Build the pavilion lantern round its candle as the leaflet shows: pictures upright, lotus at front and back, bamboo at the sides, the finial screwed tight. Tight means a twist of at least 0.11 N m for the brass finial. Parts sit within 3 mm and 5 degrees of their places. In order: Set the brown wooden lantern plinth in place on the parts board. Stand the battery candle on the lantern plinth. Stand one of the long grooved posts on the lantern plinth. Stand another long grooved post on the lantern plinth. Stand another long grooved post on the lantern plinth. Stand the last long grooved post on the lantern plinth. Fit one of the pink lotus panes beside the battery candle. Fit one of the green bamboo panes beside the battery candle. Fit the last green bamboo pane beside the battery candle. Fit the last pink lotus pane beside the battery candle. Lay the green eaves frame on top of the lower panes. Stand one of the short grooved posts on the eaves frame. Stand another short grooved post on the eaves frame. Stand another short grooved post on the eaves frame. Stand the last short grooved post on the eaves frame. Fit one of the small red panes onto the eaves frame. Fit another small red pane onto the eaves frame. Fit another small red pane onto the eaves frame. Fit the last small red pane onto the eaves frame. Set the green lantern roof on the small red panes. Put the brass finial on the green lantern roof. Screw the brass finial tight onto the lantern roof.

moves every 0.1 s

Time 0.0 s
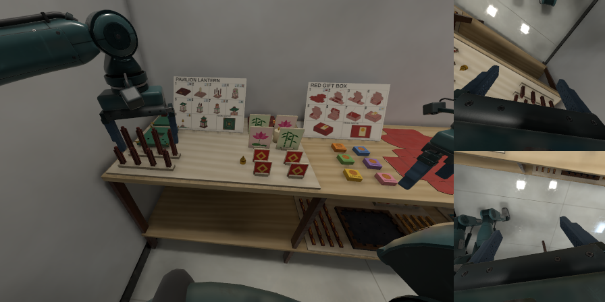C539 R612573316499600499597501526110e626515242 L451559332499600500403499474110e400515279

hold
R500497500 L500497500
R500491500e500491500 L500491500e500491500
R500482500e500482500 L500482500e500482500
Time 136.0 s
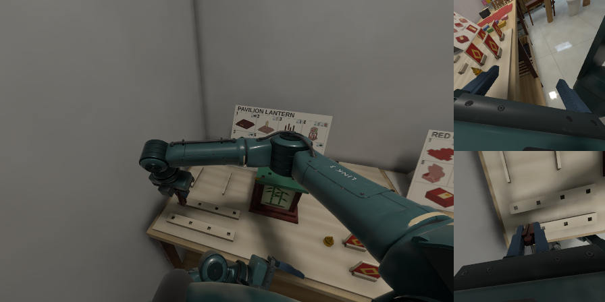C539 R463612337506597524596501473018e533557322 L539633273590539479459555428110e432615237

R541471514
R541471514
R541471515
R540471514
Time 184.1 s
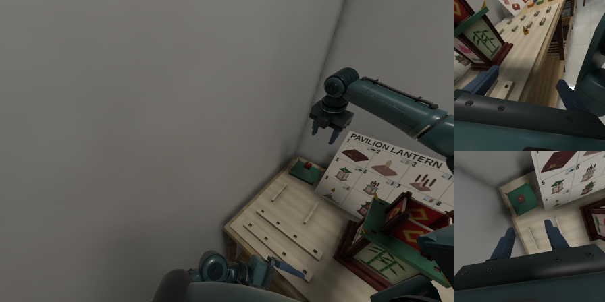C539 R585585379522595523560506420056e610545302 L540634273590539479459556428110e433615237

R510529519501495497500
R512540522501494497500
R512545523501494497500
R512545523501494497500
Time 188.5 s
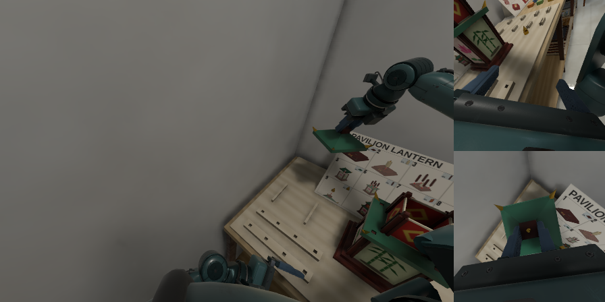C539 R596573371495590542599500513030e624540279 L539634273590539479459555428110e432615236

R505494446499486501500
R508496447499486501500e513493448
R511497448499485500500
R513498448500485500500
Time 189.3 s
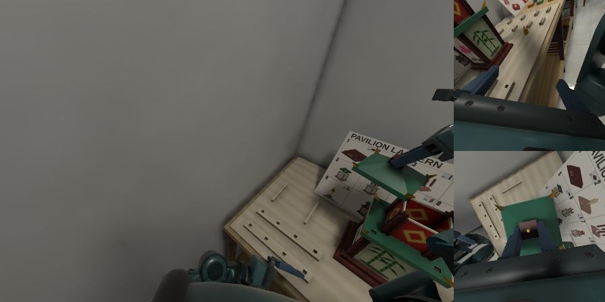C539 R607570327477590536585500553030e629536234 L539634273590539479459555428110e432615237

R520501450499486500500
R518501453499486500500
R515506463500488500500
R510510475500491500500
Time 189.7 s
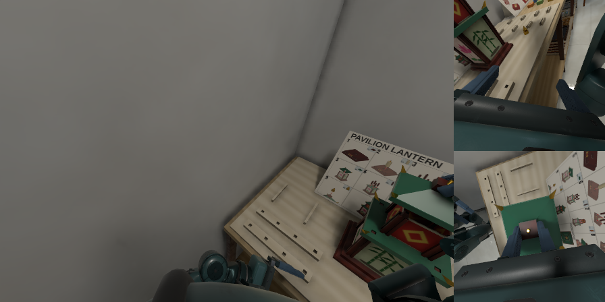C539 R615571308471591531573500569030e624539219 L540634273590539479459555428110e432615237

R505508488
R502503496
hold
hold
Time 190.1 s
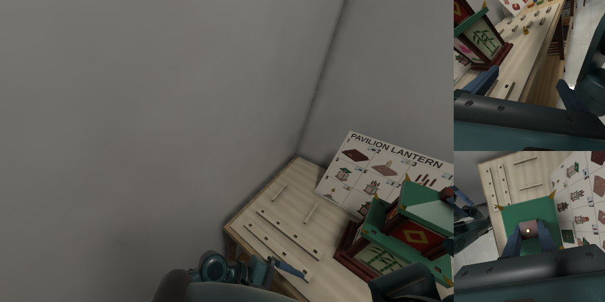C539 R616573305470591529570500571030e623540216 L540634273590539479459555428110e432615237

R500501500
R500504500
R500506500
R500508500
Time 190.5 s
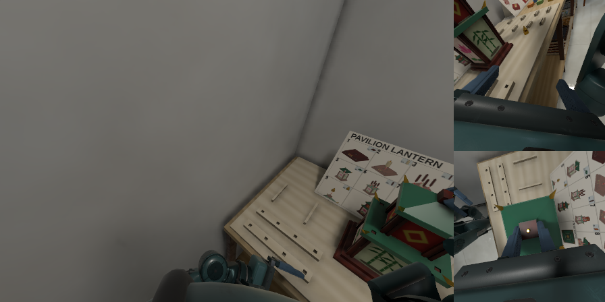C539 R616575305470591529570500571030e623540216 L539634273590539479459555428110e432615237

R500509500
R500508500
hold
hold
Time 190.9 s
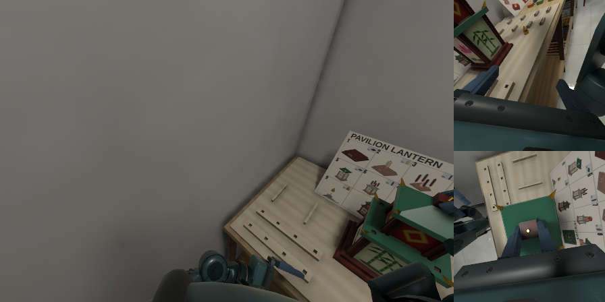C539 R616578305469591529570500571030e622541215 L540634273590539479459555428110e432615237

R500500500
R500501500500500500511
hold
hold
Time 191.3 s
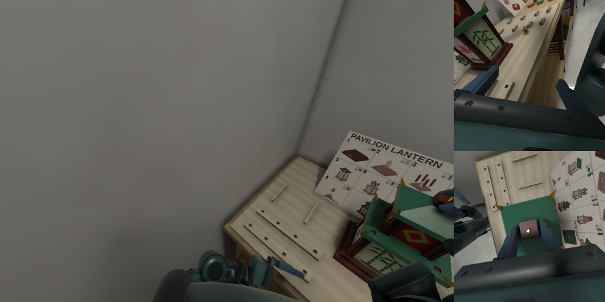C539 R616578305469591529570500571041e622541215 L540634273590539479459555428110e432615237

hold
R500497500
R500485500
R499473499499500500504
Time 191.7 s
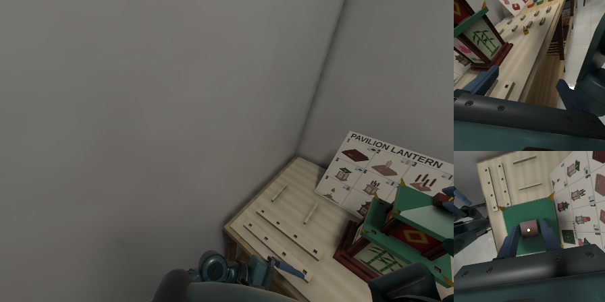C539 R616574305470591529570500571041e623540216 L539634273590539479459555428110e432615237

R489468494497501498500
R477471488494502495505e500490500
R466483482493503494500e497490495
R462496480493503494500e496492492
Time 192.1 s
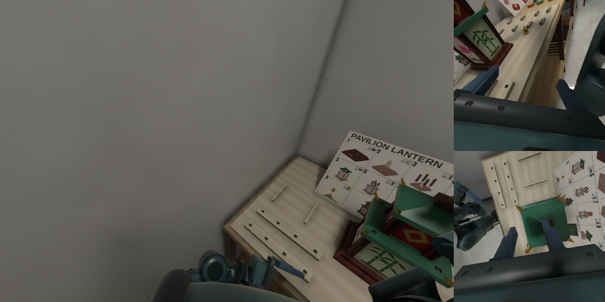C539 R605564300477595523573501569048e622535216 L540633273590539479459555428110e433615237

R467505482494502495500e496493493
R476508488496502497500e497495495
R488507494498501499500e498498498
R496503498499500500503e500501499
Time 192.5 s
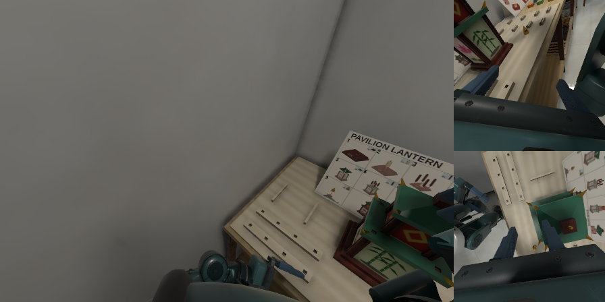C539 R597567295482597519574501567048e621533213 L540633273590539479459555428110e433615237

hold
hold
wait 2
B499499496
B496497484
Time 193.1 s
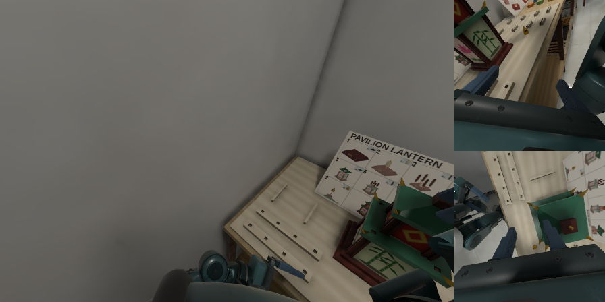C539 R597567295482597518574501567051e621534213 L540634273590539479459555428110e433615237

R501500499 B492493467
B487490451
B484487439
B482486433
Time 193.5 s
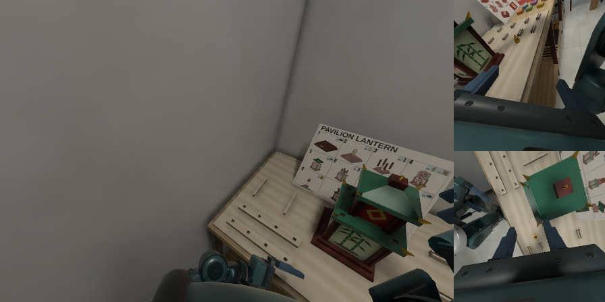C539 R597567295482597518574501567051e621534213 L540634273590539479459555428110e432615236

R500500500 B482486431
B483488436
B486489444
B490492458
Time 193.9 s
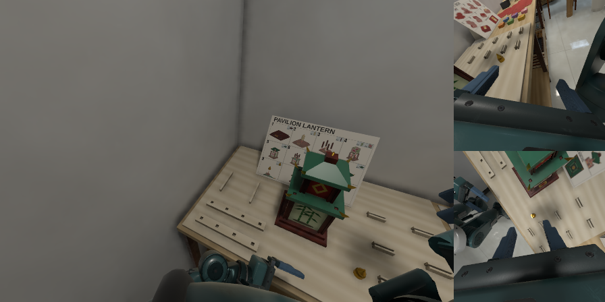C538 R597567295481596519574501567051e621534214 L539634273589539479459555428110e432616237

B494495473
hold
hold
hold
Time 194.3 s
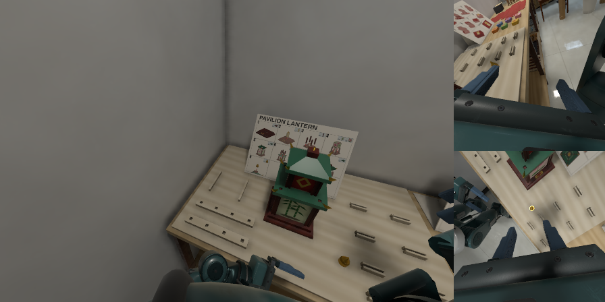C539 R597567295481596519574501567051e621534213 L540634273590539479459555428110e432615237

hold
hold
hold
hold
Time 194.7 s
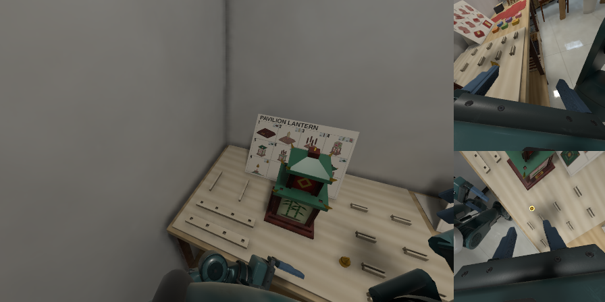C539 R597567295482597518574501567051e621534213 L540634273590539479459555428110e432615237

R499510501500495499500
R497522502499489497500
R496535504498485496500
R496543504498483495500
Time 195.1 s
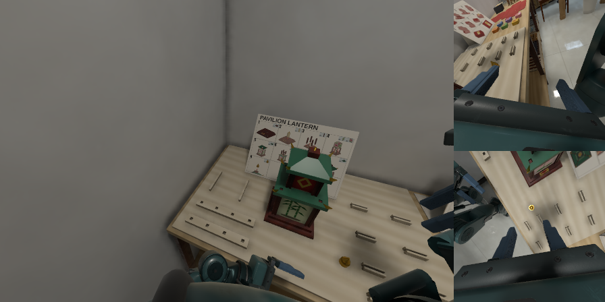C539 R596578296483598514562500579051e622534215 L540634273590539479459555428110e432615237

R496547504499482495500
R497547503499483495500e506503511
R497548503499483495500e507503515
R497547504499483495500e507500522
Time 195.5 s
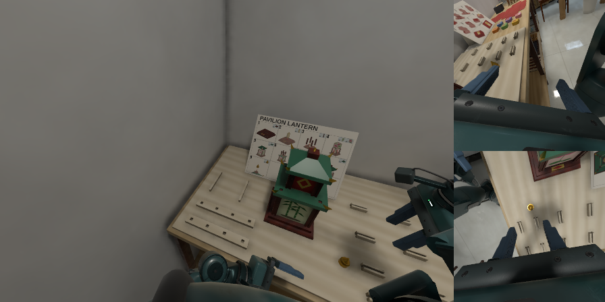C539 R594599297487599508539498592051e625535221 L539634273590539479459555428110e432615237

R497548504498483495500e509499525
R497546504498483495500e509500530
R497546503499483495500e508500532
R497547503499483495500e507503536
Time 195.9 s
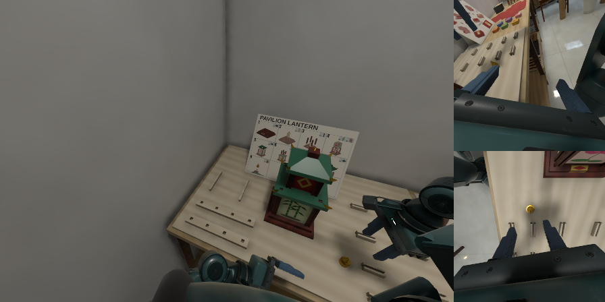C539 R593619299492600503515498599051e628535233 L539634273590539479459556428110e432615237

R497547504499483495500e506506539
R497546504499483495500e504509541
R498540503499485496500
R499530502499489497500
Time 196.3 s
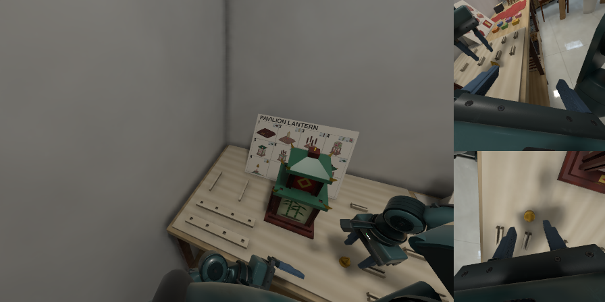C539 R592637300498600500491500600051e630538250 L540634273590539479459555428110e432615236

R499516501499494498500
R499506500
hold
hold
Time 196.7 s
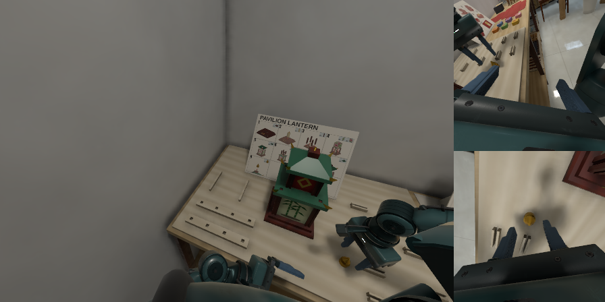C539 R591640300499600499488501599051e630539255 L540634273590539479459555428110e432615237

R500514501500500500495
R500528501500500501487
R500531500
R500524500501500500500
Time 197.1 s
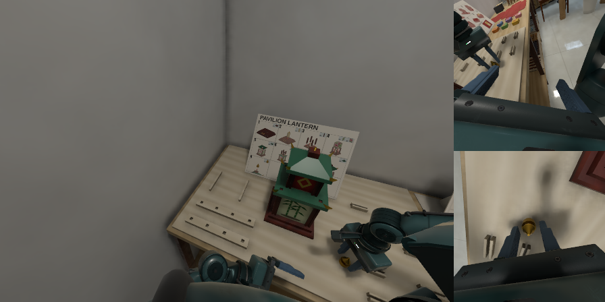C539 R591650300498600499488501599038e629541262 L539634273590539479459555428110e432615236

R499513500
R499504500
hold
R500500500500500500482
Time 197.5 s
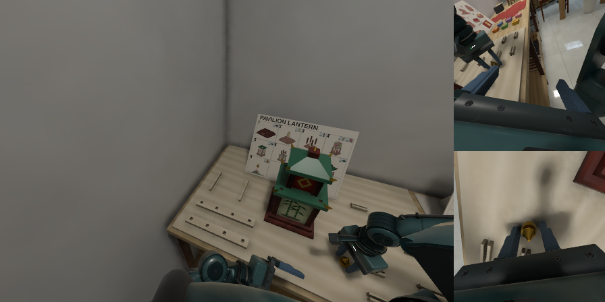C539 R591652300499600500488500599038e628542265 L540634273590539479459555428110e432615237

hold
R500500500
hold
R500497500
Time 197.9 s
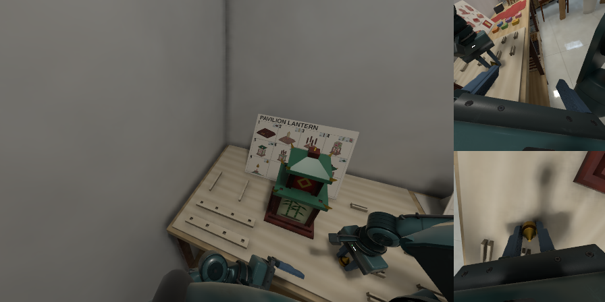C539 R591652300499600500488500599028e628542265 L540634273590539479459555428110e432615237

R500485500500498500500
R500470501500497500490
R499457502500495500500
R498450505500494500500
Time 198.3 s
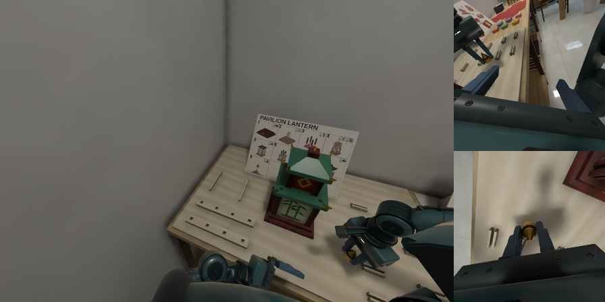C539 R591638301499600500482500598028e630538256 L539634273590539479459555428110e432615237

R496448508500493500500
R495449511499493500500e500499482
R493449514499493500500e500502490
R492450517500493500500e500504498
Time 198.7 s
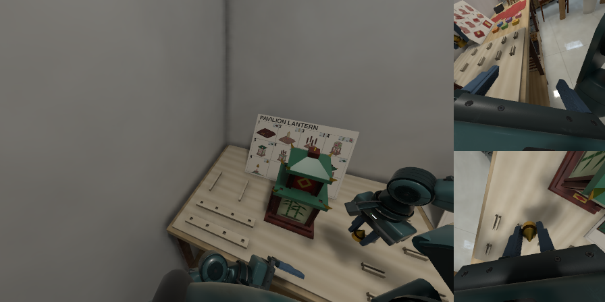C539 R589616306499600500472500596027e630537248 L539634273590539479459555428110e432616237

R492451518500493500500
R492451519500493500500
R491451519500493500500
R491452519500493500500
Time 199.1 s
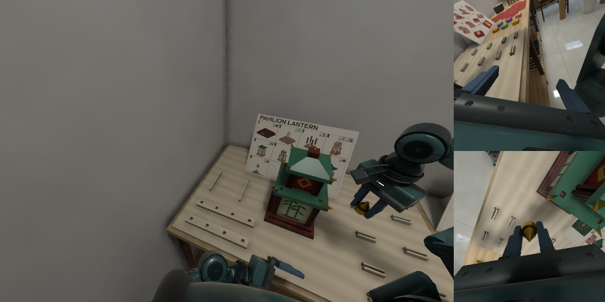C539 R585596314499600500462500593027e630538251 L540634273590539479459555428110e432615237

R489452522499493500500
R487454524499493500500
R484458528500493500500
R480463532500493500500
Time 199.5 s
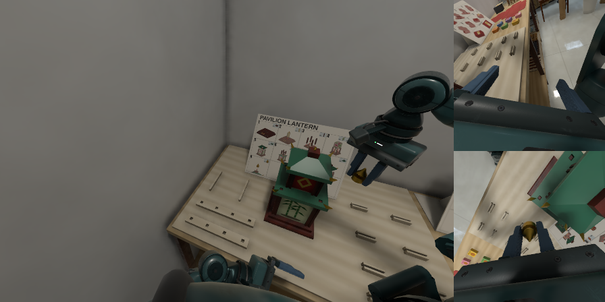C539 R580577324500600500453500588027e628539266 L540634273590539479459555428110e432615237

R475470536500493500500
R472477538500493500500
R471482540501493500500e475494548
R472487538501493500500e475492542
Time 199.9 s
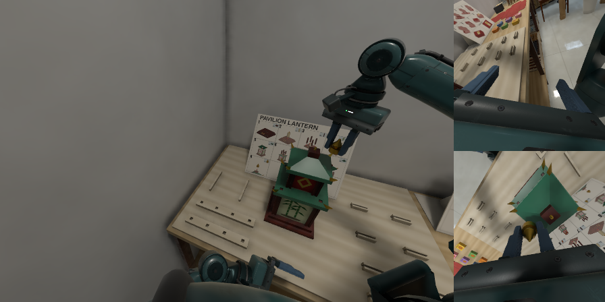C539 R568567341500600499444500583027e619538288 L540634273590539479459555428110e432615237

R478498530501494500500
R486509520501496500500
R494510509
hold
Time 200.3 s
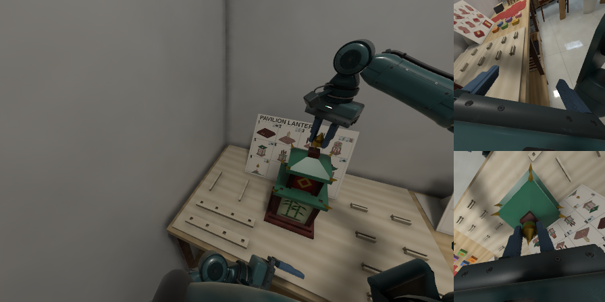C539 R563569348500600500440500580027e613537297 L539634273590539479459555428110e432615237

hold
R500500500
hold
R499502500
R498503499
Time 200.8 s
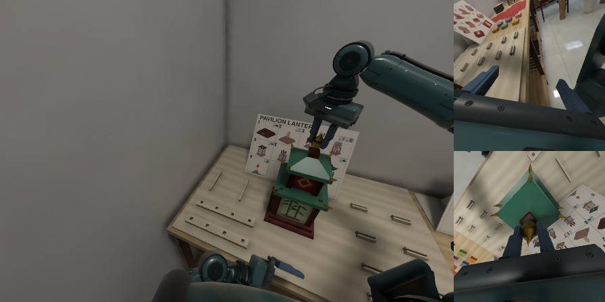C539 R562570348500600500440500580027e613537297 L540634273590539479459555428110e432615237

R499505499500499501500
R500507500
R500507500500500500500
R500507500
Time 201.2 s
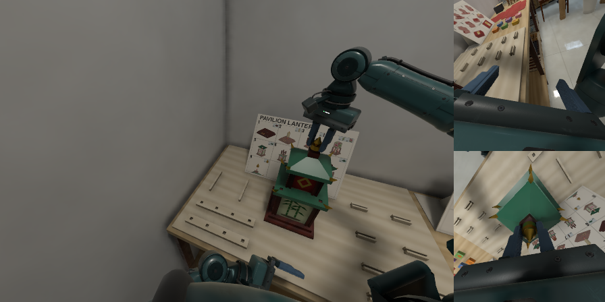C539 R562573348499600500439499580027e614538296 L539634273590539479459555428110e432615237

hold
hold
hold
R500501500500521500500
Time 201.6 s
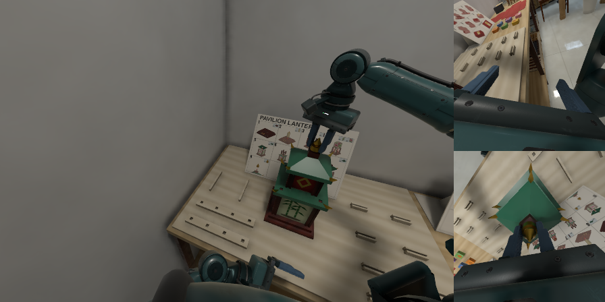C539 R562573348499600500442500581027e614538296 L540634273590539479459555428110e432615237

R500501500500543500500
R500501501500552500500
R499501501500553500500
R500501501500552500500e500497499
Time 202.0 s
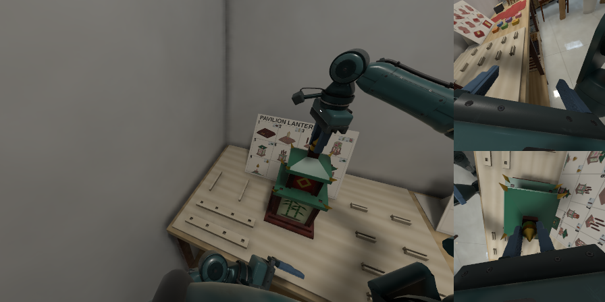C539 R562573348500600500513500599027e614539297 L540634273590539479459555428110e432615237

R500501500500553500500
R500501500500553500500
R500501501500552500500
R500501501500553500500
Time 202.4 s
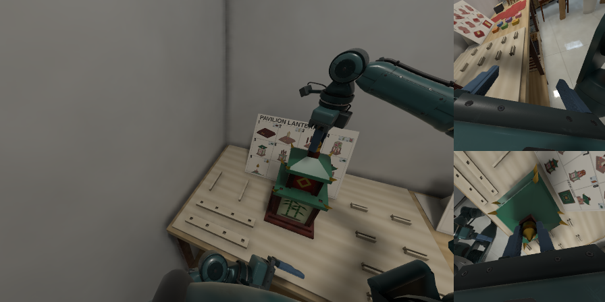C539 R562573348500600500579500562027e614538297 L540633273590539479459555428110e432615237

R500501500500553500500
R500501500500552500500
R500501500500552500500e501496498
R500501500500553500500
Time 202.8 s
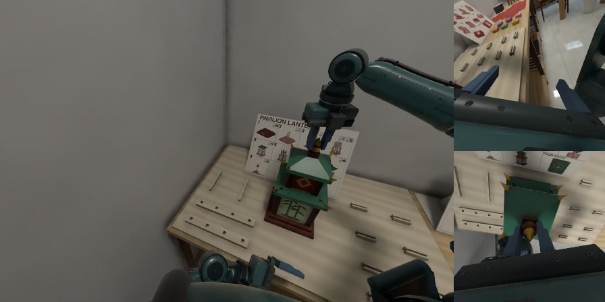C539 R562573348501600500599499490027e614538297 L539634273590539479459556428110e432616237

R501501500500553500500
R501501500500552500500
R500501500500553500500
R500501500500553500500
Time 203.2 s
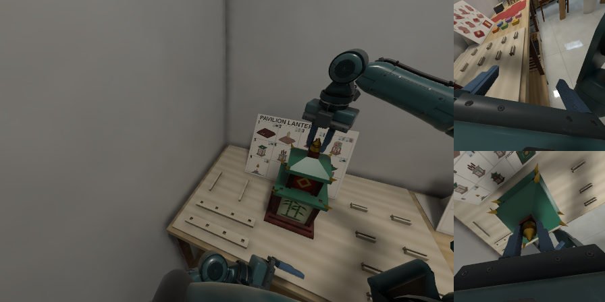C539 R563573348501600499564499423027e614538297 L540634273590539479459555428110e432615237

R500501500500553500500
R500501500500552500500
R500501500500552500500e501497498
R500501500500553500500
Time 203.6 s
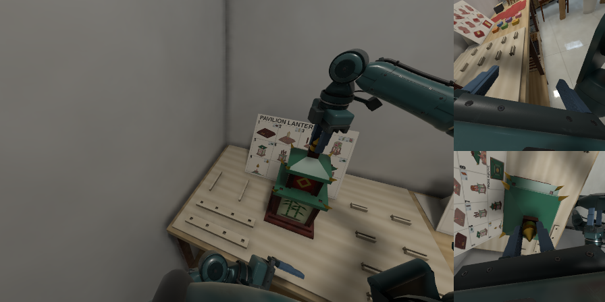C539 R563573348500600499493499400027e614538297 L540634273590539479459555428110e432615237

R500501500500550500500
R500501500500532500500
hold
hold
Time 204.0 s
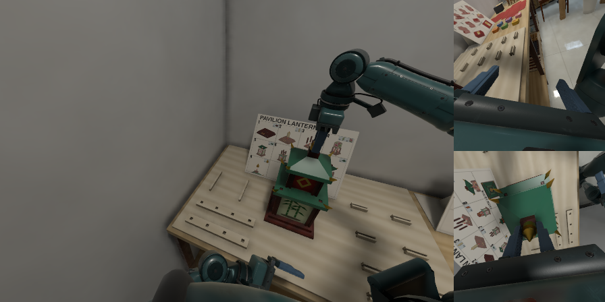C539 R563573348500600499456499410027e614537297 L540634273590539479459555428110e432615237

hold
R500501500500500500511
hold
hold
hold
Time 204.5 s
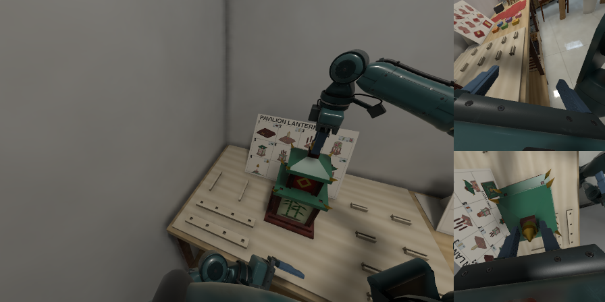C539 R563574348500600499456499410038e614537296 L540634273590539479459555428110e432615237

R500500500500487500500
R500500500500465500500
R500500500500450500500
R500500500500444500500
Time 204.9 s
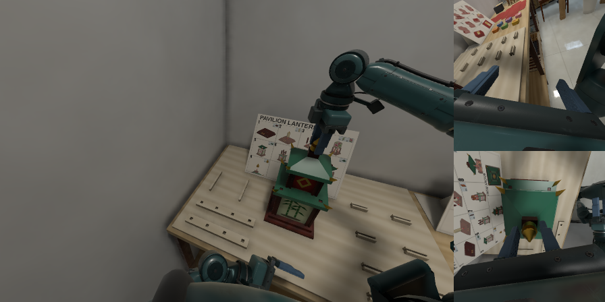C539 R563574348500600499497499400038e614538297 L540634273590539479459555428110e432615237

R500500500500444500500e500497499
R500500500500444500500
R500499500500444500500
R500500500500444500500
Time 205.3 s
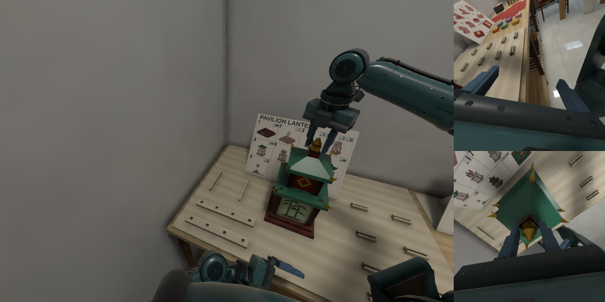C539 R563573348501600499571499430038e614537296 L540633273590539479459555428110e432615237

R500500501500444500500
R500500500500444500500
R500500500500445500500
R500500500500444500500e501499499
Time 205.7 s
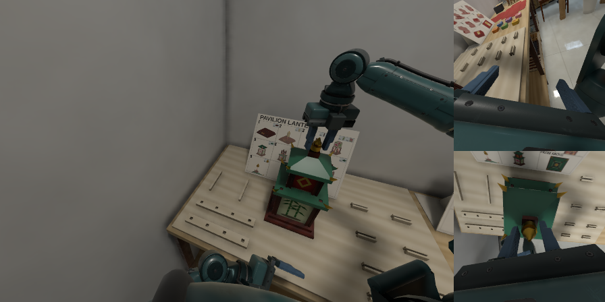C539 R563573348500600500600500504038e614538297 L540633273590539479459555428110e432615237

R500500500500443500500
R500500500500444500500
R500500500500444500500
R500500500500444500500
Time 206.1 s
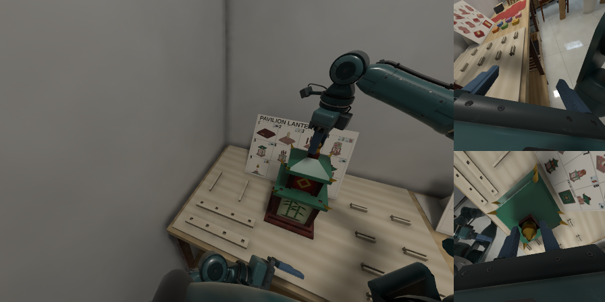C539 R563574348500600500565500576038e614539296 L540634273590539479459555428110e432615237

R500500500500444500500e500499499
R500500500500444500500
R500500500501444500500
R499500500501444500500
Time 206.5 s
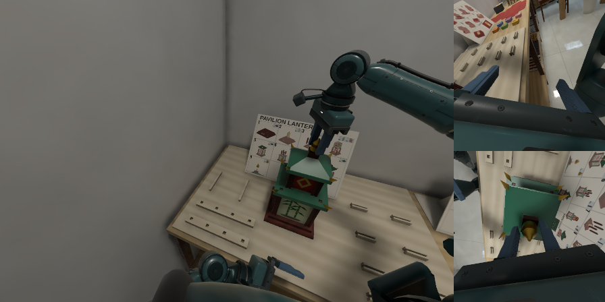C539 R563574348499600500488500599038e614539296 L540634273590539479459555428110e432615237

R500500500500444500500
R500500500500444500500e499498500
R500500500500444500500
R500500500500444500500
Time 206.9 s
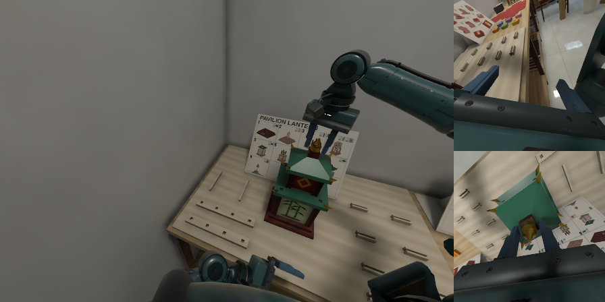C539 R562574348499600500419499559038e614539296 L540634273590539479459555428110e432615237

R500500500500443500500
R500500500500444500500
R500500500501444500500
R500500500501444500500e499498500
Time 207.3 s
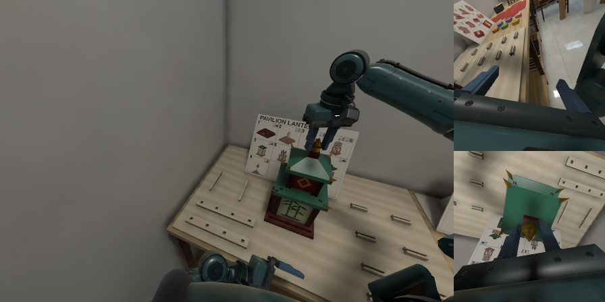C539 R562574348499600499402499481038e614540297 L540634273590539479459555428110e432615237

R500500500500456500500
R500500500500478500500
R500500500
hold
